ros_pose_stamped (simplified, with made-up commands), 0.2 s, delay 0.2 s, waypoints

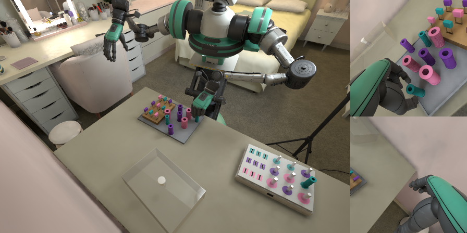R 382 -404 306, 0 0 -100, 100 0 0, 96, tips 15 -12 123, 21 106 124, 4 106 125, -13 107 122, -28 104 102. L 401 44 67, -1 1 -100, -92 39 1, 19, tips 15 -23 124, 15 -70 126, 6 -43 74, -10 -40 66, -22 -39 60. Base. Camera 1023 209 719, -62 -30 -73, -42 91 -2
right_pose: {position: {x: 0.3822, y: -0.4043, z: 0.3065}, orientation: {x: -0.707, y: -0.707, z: 0.000, w: 0.000}}
right_gripper: {position: 0.0960}
right_thumb: {thumb_x: 0.0149, thumb_y: -0.0120, thumb_z: 0.1231}
right_index: {index_x: 0.0211, index_y: 0.1056, index_z: 0.1242}
right_middle: {middle_x: 0.0039, middle_y: 0.1063, middle_z: 0.1253}
right_ring: {ring_x: -0.0126, ring_y: 0.1067, ring_z: 0.1216}
right_little: {little_x: -0.0281, little_y: 0.1044, little_z: 0.1022}
left_pose: {position: {x: 0.4011, y: 0.0441, z: 0.0668}, orientation: {x: 0.552, y: -0.834, z: -0.006, w: 0.002}}
left_gripper: {position: 0.0192}
left_thumb: {thumb_x: 0.0149, thumb_y: -0.0227, thumb_z: 0.1241}
left_index: {index_x: 0.0154, index_y: -0.0703, index_z: 0.1256}
left_middle: {middle_x: 0.0064, middle_y: -0.0433, middle_z: 0.0741}
left_ring: {ring_x: -0.0096, ring_y: -0.0398, ring_z: 0.0658}
left_little: {little_x: -0.0216, little_y: -0.0394, little_z: 0.0599}
base: {forward: 0.0000, left: 0.0000, turn_left: 0.000}

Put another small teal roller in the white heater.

right_pose: {position: {x: 0.3821, y: -0.4043, z: 0.3064}, orientation: {x: -0.707, y: -0.707, z: 0.000, w: 0.000}}
left_pose: {position: {x: 0.4013, y: 0.0443, z: 0.0678}, orientation: {x: 0.554, y: -0.833, z: -0.006, w: 0.002}}
left_gripper: {position: 0.0090}
left_thumb: {thumb_x: 0.0151, thumb_y: -0.0293, thumb_z: 0.1241}
left_index: {index_x: 0.0154, index_y: -0.0603, index_z: 0.1248}
left_middle: {middle_x: 0.0064, middle_y: -0.0435, middle_z: 0.0737}
left_ring: {ring_x: -0.0096, ring_y: -0.0399, ring_z: 0.0656}
left_little: {little_x: -0.0215, little_y: -0.0394, little_z: 0.0600}
base: {forward: -0.0002, left: 0.0004, turn_left: 0.000}
